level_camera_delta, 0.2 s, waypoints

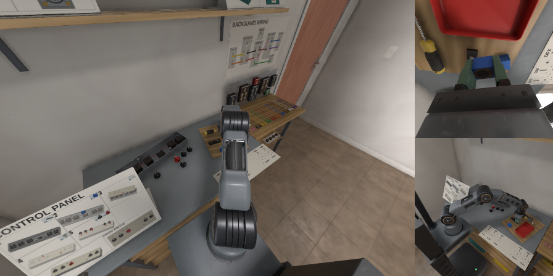R 116 656 688, -1 100 1, 62 1 -78, 35. Base. Camera 750, 0 71 71, 100 0 0

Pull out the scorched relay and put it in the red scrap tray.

R554504513500525500465 B500500500
